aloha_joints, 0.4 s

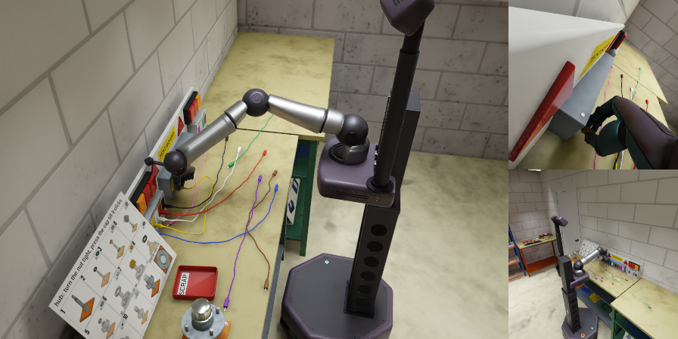R joints -5 77 50 54 96 -90 -42, 675 153 923, 10 1 -99, 11 -99 0, 6, tips 15 35 124, 23 56 126, 7 56 126, -10 43 56, -22 42 51. Torso joints 767. Base. Camera 72 1393 2070, 19 -76 -62, -97 -24 0
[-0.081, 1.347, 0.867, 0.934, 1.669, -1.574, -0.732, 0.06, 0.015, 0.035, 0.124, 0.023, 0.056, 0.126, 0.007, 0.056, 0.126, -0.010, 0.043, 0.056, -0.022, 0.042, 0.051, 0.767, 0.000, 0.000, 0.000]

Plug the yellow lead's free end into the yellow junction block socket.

[-0.081, 1.349, 0.866, 0.927, 1.660, -1.556, -0.725, 0.00, 0.022, 0.080, 0.098, 0.019, 0.032, 0.114, 0.004, 0.031, 0.111, -0.010, 0.043, 0.056, -0.021, 0.041, 0.051, 0.767, 0.000, 0.000, 0.000]
